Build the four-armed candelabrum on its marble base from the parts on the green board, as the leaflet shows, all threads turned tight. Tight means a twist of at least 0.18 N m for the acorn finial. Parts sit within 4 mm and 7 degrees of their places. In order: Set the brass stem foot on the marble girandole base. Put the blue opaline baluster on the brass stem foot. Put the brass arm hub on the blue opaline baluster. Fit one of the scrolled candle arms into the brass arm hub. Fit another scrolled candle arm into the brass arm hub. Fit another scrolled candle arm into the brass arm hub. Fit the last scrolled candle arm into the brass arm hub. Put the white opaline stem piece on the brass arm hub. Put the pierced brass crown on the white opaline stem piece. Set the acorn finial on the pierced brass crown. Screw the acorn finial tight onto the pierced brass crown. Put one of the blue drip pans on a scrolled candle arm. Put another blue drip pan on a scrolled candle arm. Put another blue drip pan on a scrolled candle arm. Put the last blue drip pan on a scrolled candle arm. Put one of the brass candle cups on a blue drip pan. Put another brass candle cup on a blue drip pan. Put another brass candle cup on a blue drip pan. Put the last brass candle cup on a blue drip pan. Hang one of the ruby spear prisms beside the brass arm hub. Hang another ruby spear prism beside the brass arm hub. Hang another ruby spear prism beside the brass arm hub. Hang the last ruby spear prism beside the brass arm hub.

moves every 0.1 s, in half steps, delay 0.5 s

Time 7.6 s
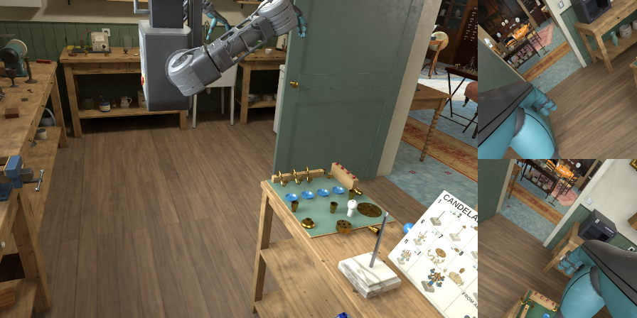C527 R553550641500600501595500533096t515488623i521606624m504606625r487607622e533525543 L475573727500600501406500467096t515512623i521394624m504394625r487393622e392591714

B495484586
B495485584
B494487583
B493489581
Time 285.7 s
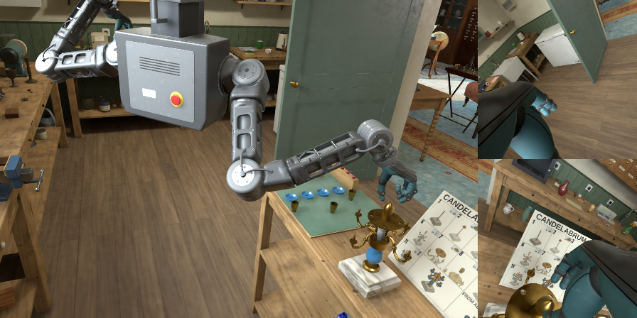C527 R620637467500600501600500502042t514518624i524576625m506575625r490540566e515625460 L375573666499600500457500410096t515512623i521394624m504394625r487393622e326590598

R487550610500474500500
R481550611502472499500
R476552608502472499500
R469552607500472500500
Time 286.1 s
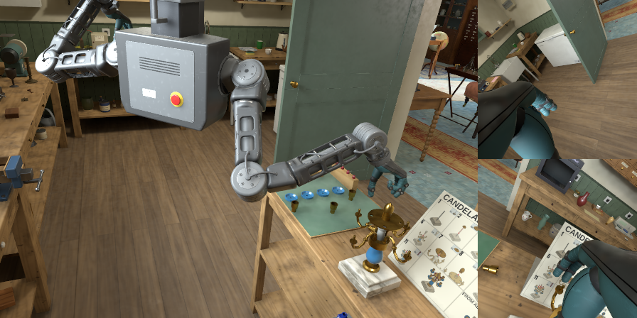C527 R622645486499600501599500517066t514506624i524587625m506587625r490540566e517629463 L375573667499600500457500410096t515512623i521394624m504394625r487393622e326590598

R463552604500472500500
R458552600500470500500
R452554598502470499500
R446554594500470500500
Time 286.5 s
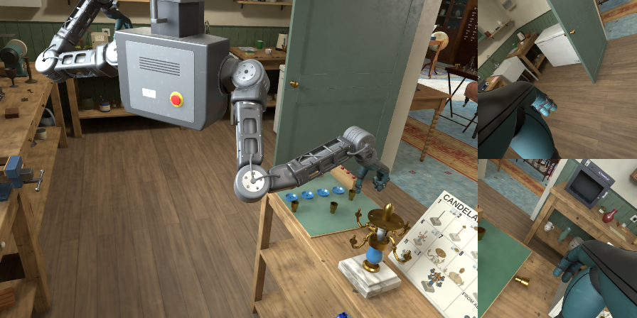C527 R620655509499600500593500536066t514506624i524587625m506587625r490540566e518632467 L375573667499600500457500410096t515512623i521394624m504394625r487393622e326590598

R441554592500470500500
R435554587500470500500
R429556583503470501500e501498497
R423558577501470502500e512490487
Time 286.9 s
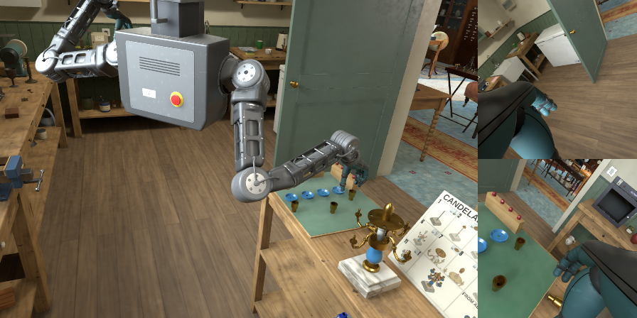C527 R613666531500600500584500555066t514506624i524587625m506587625r490540566e518636471 L375573667499600500457500410096t515512623i521394624m504394625r487393622e326590598

R420558570500468500500e510494492
R421554563500470500500
R424550553501472502500
R440540539501478502500
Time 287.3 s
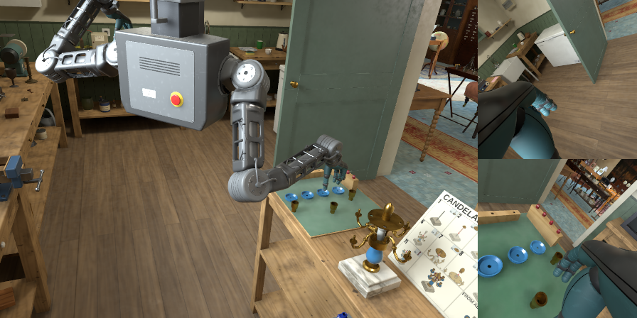C527 R601678550500600499570500572066t514506624i524587625m506587625r490540566e516638475 L375573667499600500457500410096t515512623i521394624m504394625r487393622e326590598

R458528525500484500500
R477514513502492499500
hold
hold
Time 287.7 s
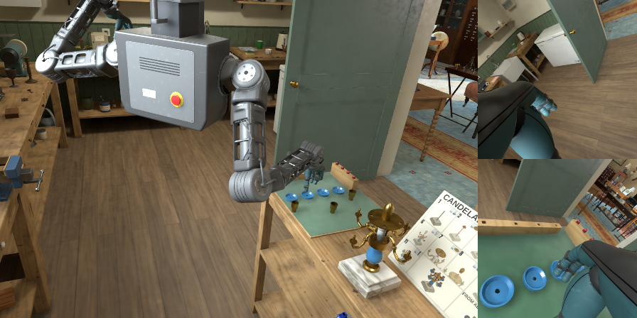C527 R584689565500600499552501585066t514506624i524587625m506587625r490540566e518638474 L375573667499600500457500410096t515512623i521394624m504394625r487393622e326590598

hold
R494520507
R485542512
R482552514501500502500
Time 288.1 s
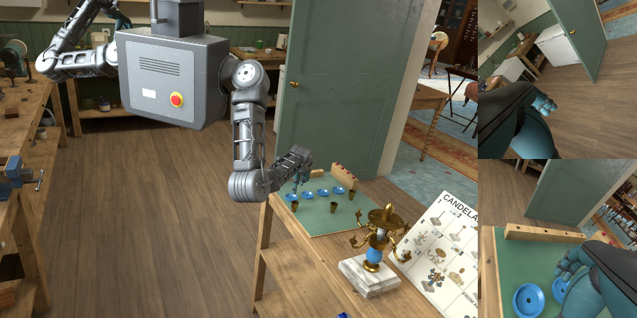C527 R575696571500600499542501591066t515506624i524587625m506587625r490540566e517638475 L375573667499600500457500410096t515512623i521394624m504394625r487393622e326590598

R487548511
R494540507
R495534504
R498520501
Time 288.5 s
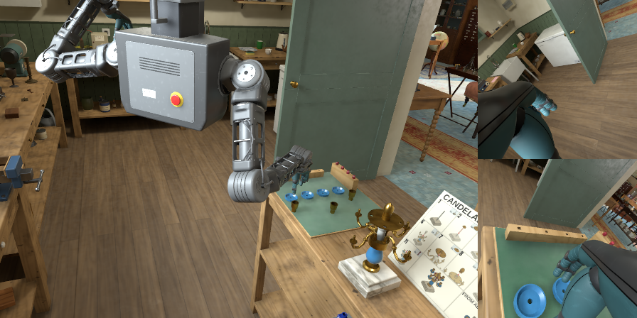C527 R575697572500600500542500591066t514506624i524587625m506587625r490540566e517638475 L375573666499600500457500410096t515512623i521394624m504394625r487393622e326590598

hold
hold
hold
R500498500t500506500i500494500m500495500
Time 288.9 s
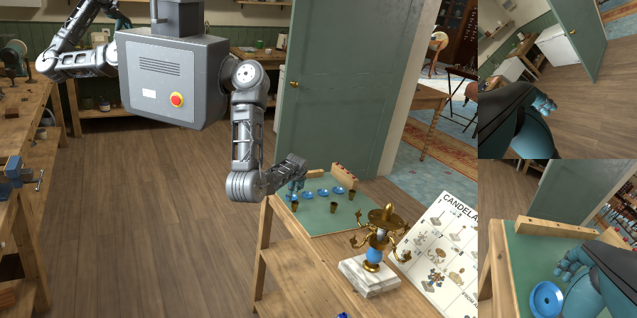C527 R572707574499600500541500591066t515506624i524587625m506587625r490540566e515641478 L375573667499600500457500410096t515512623i521394624m504394625r487393622e326590598

hold
Rt500506500i500494500m500495500
Rt500505500i500494500m500495500
Rm500495500
Rt500504500i500495500m500495500
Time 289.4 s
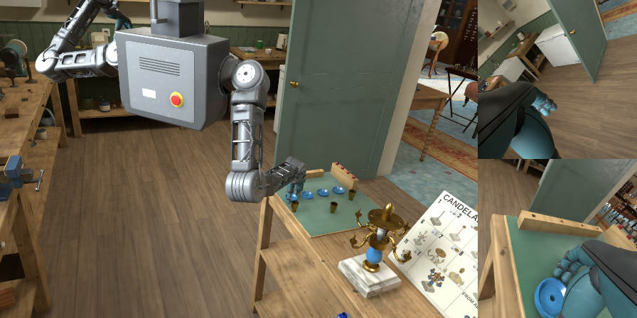C527 R571710574499600500541500591066t514506624i524587625m506587625r490540566e515641478 L375573667499600500457500410096t515512623i521394624m504394625r487393622e326590598

Rt500499500i500501500m500495500
Rt501504500i499499500m500499500
Rt501509499i499497500m500498499r500500498
Rt501514499i499494500m500497499r500500497
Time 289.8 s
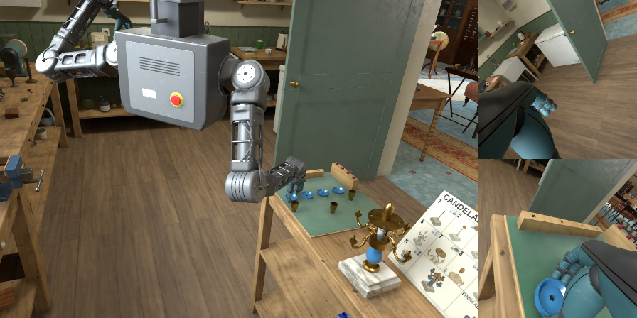C527 R571709574499600500541500591051t515513624i524579625m506580625r490540566e515641478 L375573667499600500457500410096t515512623i521394624m504394625r487393622e326590598

Rt501512499m500496499r500500497
Rt500512499i500493499m500494499r500500497
Ri500492499r500500497
R500496500r500500497
R502472499i499493499r500500497
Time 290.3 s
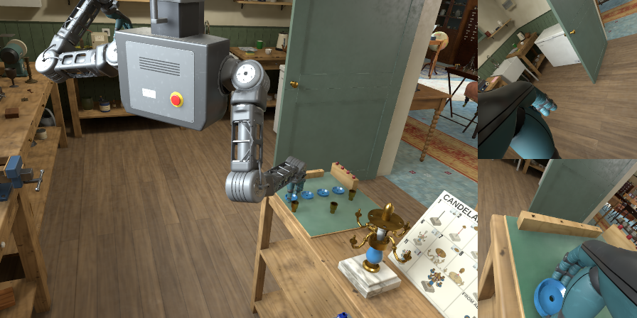C527 R571709574499600500541500591050t515514624i524578625m506578625r490540566e515641478 L375573667499600500457500410096t515512623i521394624m504394625r487393622e326590598

R507446495
R525424477497498499500r500501497e514482475
R547416456
R562412444
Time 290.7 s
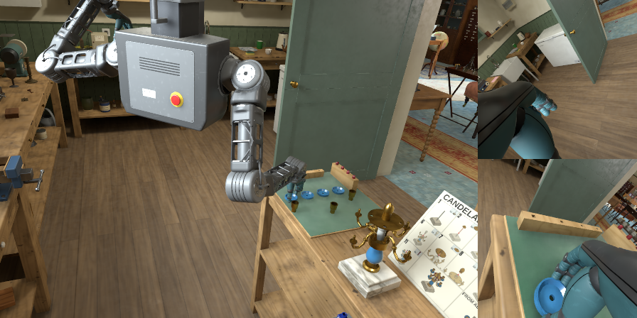C527 R571709574499600500541500591048t515515625i524578625m506578625r490540562e515641478 L375573667499600500457500410096t515512623i521394624m504394625r487393622e326590598

R567412442r500501499
R567412442
R567414440497498499500
R567414440e536464471
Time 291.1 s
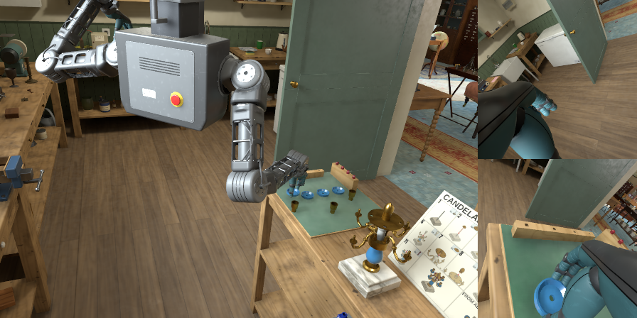C527 R573700572499600500541500591048t515515625i524577625m506577625r490541558e516639476 L375573667499600500457500410096t515512623i521394624m504394625r487393622e326590598

R568414439e532468479
R566418433498500501500
R561424425
R551438409497500499500e496482484
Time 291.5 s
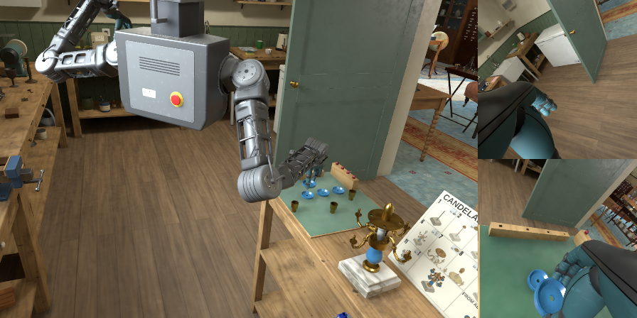C527 R587681560500600499541501591048t515515625i524577625m506577625r490542556e525631466 L375573667499600500457500410096t515512623i521394624m504394625r487393622e326590597

R538452395e473504496
R523474382e457504493
R512488377498498501500e452508497
R506498373e454512503
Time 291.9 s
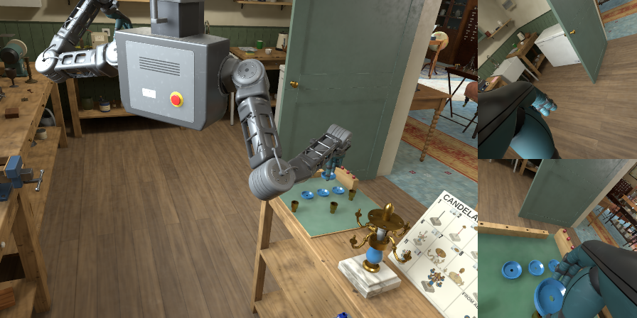C527 R601663547500600498540501592048t515515625i524577625m506577625r490542556e532623461 L375573667499600500457500410096t515512623i521394624m504394625r487393622e326590598

R504500378497498499500
R502504383
R503510392e479510506
R502524424e488522518
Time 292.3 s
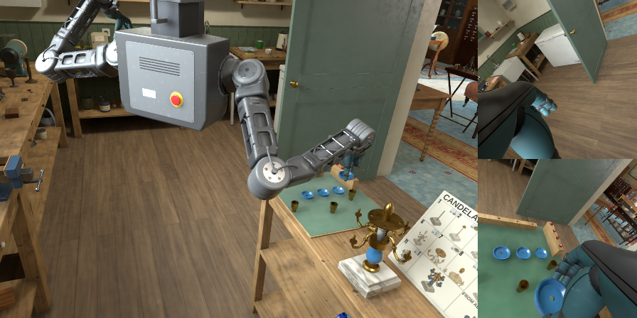C527 R609653526501600498540502592048t515515625i524577625m506577625r490542556e527622459 L375573667499600500457500410096t515512623i521394624m504394625r487393622e326590598

R501534463e493518516
R501526487
R501510497
hold
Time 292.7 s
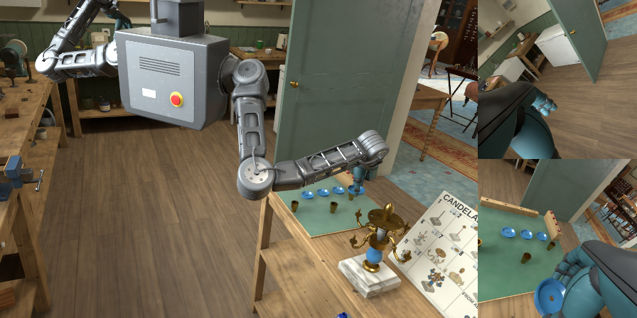C527 R610653501501600497538503592048t515515625i524577625m506577625r490542556e519622458 L375573667499600500457500410096t515512623i521394624m504394625r487393622e326590597

hold
R500500500
R502502499
R502504499
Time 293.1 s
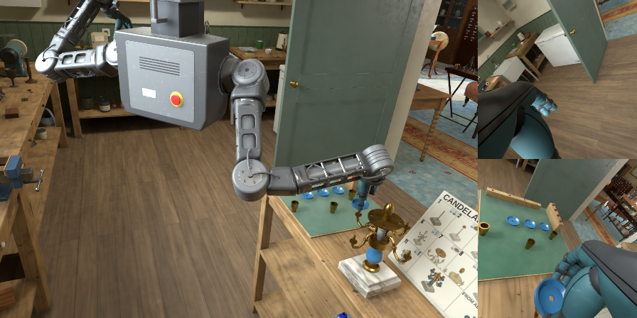C527 R610658490501600497538503592048t515515625i524577625m506577625r490542556e517625460 L375573667499600500457500410096t515512623i521394624m504394625r487393622e326590597

R502506499
R500510500
R500512500
R500512500
R500510500
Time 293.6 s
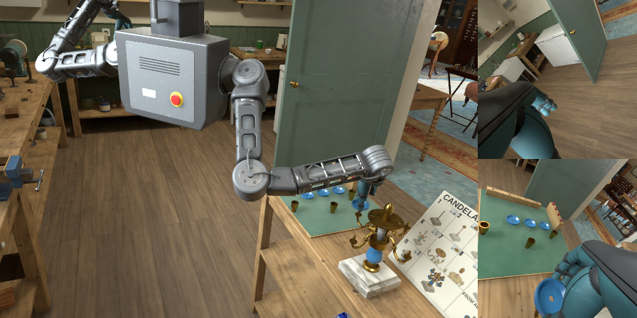C527 R610658490501600496539503592048t515515625i524577625m506577625r490542556e517625460 L375573667499600500457500410096t515512623i521394624m504394625r487393622e326590597

R500510500
R500512500
R499512498
R499512498
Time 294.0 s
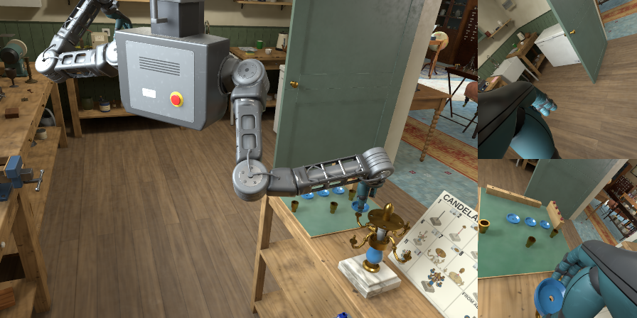C527 R610660490501600496539503592048t515515625i524577625m506577625r490542556e517626461 L375573667499600500457500410096t515512623i521394624m504394625r487393622e326590597

R500510500
R500510500
R502510499
hold
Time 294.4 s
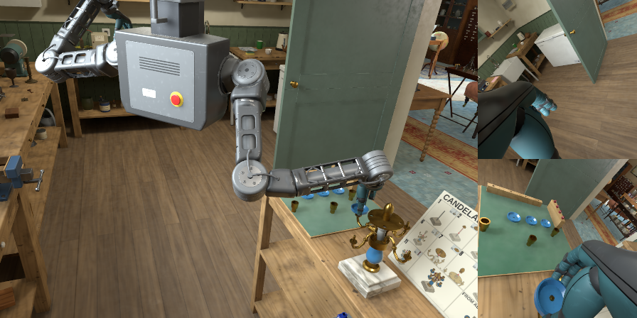C527 R610663490501600496538503592048t515515625i524577625m506577625r490542556e516626461 L375573667499600500457500410096t515512623i521394624m504394625r487393622e326590597

R500500500
hold
hold
hold
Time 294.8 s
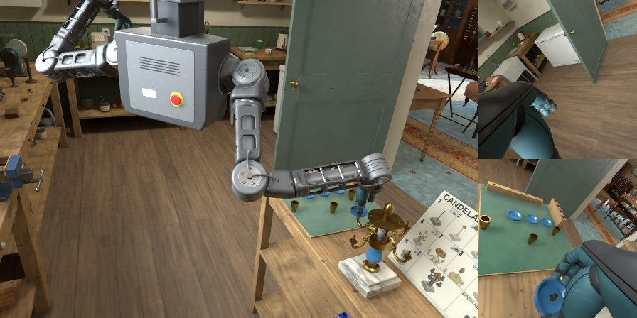C527 R610665490501600496539503592048t515515625i524577625m506577625r490542556e516627462 L375573667499600500457500410096t515512623i521394624m504394625r487393622e326590597

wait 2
Ri499494499r500501499
Rt500506500i500497500m500498500r500501500
Rt500499500i500501500m500501500r500499500
Rt500498500i500502500m500502500r500499501
Rt500496500i500504500m500504500
Rt500492500i500509500m500509500r500499503
Rr500499505
Rt501496500r500499505
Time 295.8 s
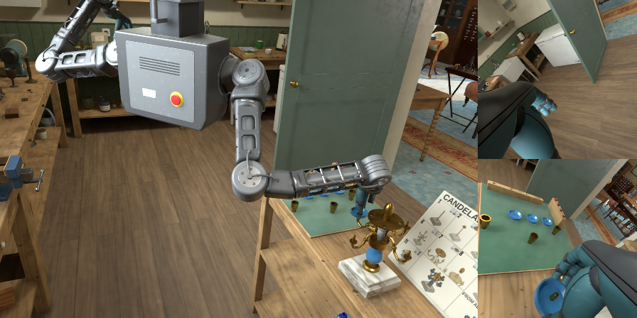C527 R610665490501600496539503592049t514514625i524578625m506578625r490543556e516627462 L375573667499600500457500410096t515512623i521394624m504394625r487393622e326590597

Ri500501500r500499506
hold
Rt500501500r500500503
R500484504
R498460511r500500501
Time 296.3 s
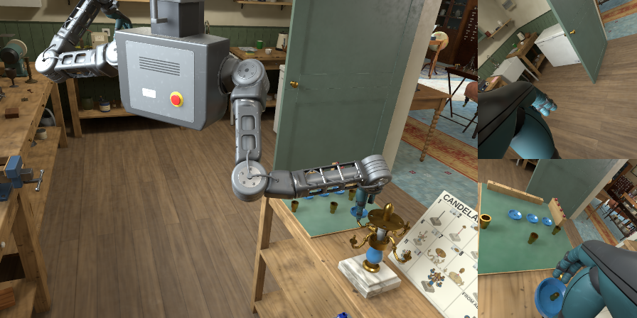C527 R610666490501600496539503592065t514507625i524586625m506586625r490541559e516627462 L375573667499600500457500410096t515512623i521394624m504394625r487393622e326590597

R493456542
R483476584502502499500
R477500616
R474514626503502501500
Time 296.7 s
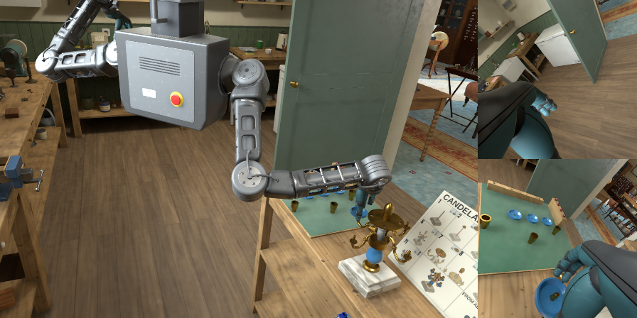C527 R610665490501600496539503592067t515506625i524587625m506587625r490540565e516627462 L375573667499600500457500410096t515512623i521394624m504394625r487393622e326590597

R477528623
R478542620503500501500
R479552616
R479560611503502501500
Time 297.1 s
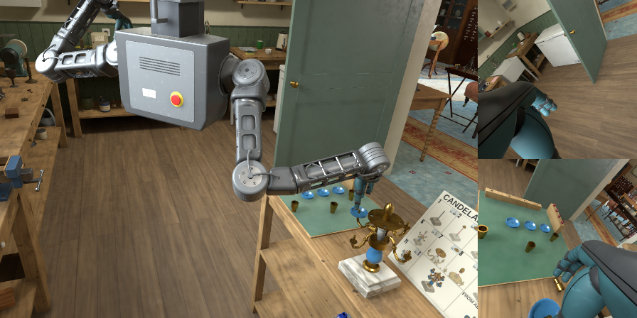C527 R609659498501600496539503592066t515506625i524587625m506587625r490540566e516627462 L375573666499600500457500410096t515512623i521394624m504394625r487393622e326590597

R478564609e509522529
R478566609e517518526
R478564609504502499500
R480564609
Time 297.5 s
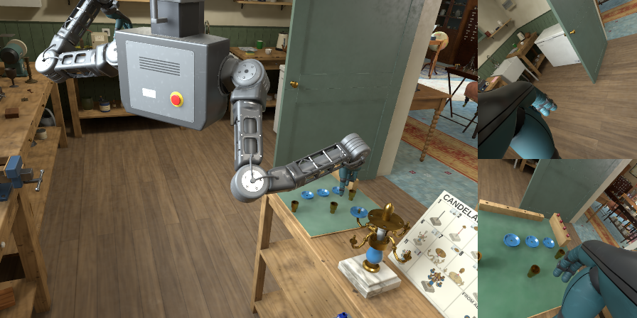C527 R604664524501600497540502592066t515506625i524587625m506588625r490540566e517633468 L375573666499600500457500410096t515512623i521394624m504394625r487393622e326590597

R478564608
R481560600503500501500
R483550584e523516536
R488536563e525508520
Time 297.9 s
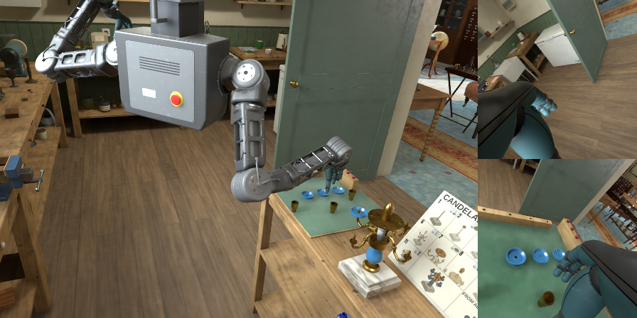C527 R599677547500600498541502591066t515506625i524587625m506588625r490540566e519638474 L375573667499600500457500410096t515512623i521394624m504394625r487393622e326590597

R494522534e513504512
Re503504507
R497502503
hold
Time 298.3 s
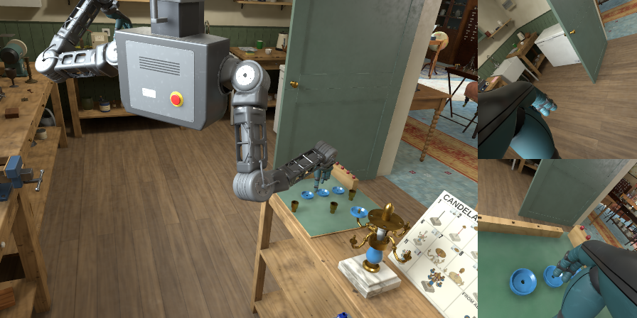C527 R595690569500600500541501591066t515506625i524587625m506588625r490540566e521645487 L375573667499600500457500410096t515512623i521394624m504394625r487393622e326590597

hold
R496514501
R490534506500502500500
R485546510
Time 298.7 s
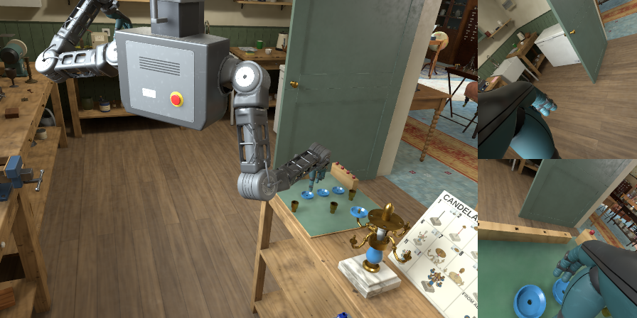C527 R593696579499600500541500591066t515506625i524587625m506588625r490540566e525646490 L375573667499600500457500410096t515512623i521394624m504394625r487393622e326590597

R485548512
R492544507
R497538503e505500502
R498524501e511496496
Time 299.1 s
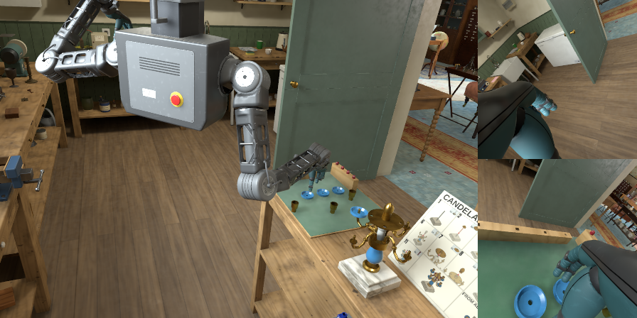C527 R593697579500600500541500591066t515506625i524587625m506588625r490540566e524646490 L375573667499600500457500410096t515512623i521394624m504394625r487393622e326590598

R500510500
hold
hold
Rt500499500i500499500m500499500
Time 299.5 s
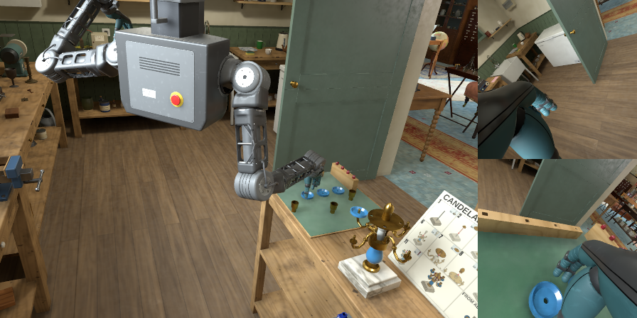C527 R590706581499600500542500591066t515506625i524587625m506588625r490540566e522647492 L375573667499600500457500410096t515512623i521394624m504394625r487393622e326590598

R501500502t500503500i500495500m500495500
R499500503500498500500
Ri500495500m500495500
Rt500503500i500495500m500495500
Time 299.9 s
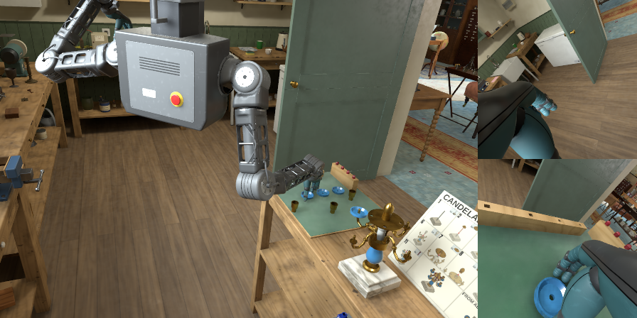C527 R590709581499600500542500591066t515506625i524587625m506588625r490540566e523647492 L375573667499600500457500410096t515512623i521394624m504394625r487393622e326590597

Rt500503500i500495500m500495500
Rt500503500i500495500m500495500
Rt500503500i500495500m500495500
Rt500504500i500495500m500495500
Rt500502500i500499500m500499500
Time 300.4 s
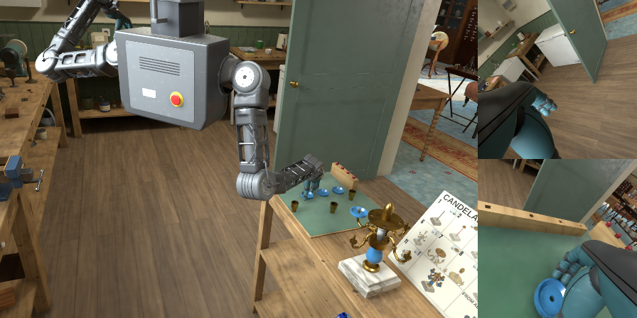C527 R590709581500600500541500591058t515509625i524582625m506582625r490540566e524647492 L375573667499600500457500410096t515512623i521394624m504394625r487393622e326590597

Rt500507499i499498499m500498499r500500499
Rt500512498i499496499m500496498r500500497
hold
Rt501512499i499493500m500493499r500500497
Ri499493499r500500497
R500496500
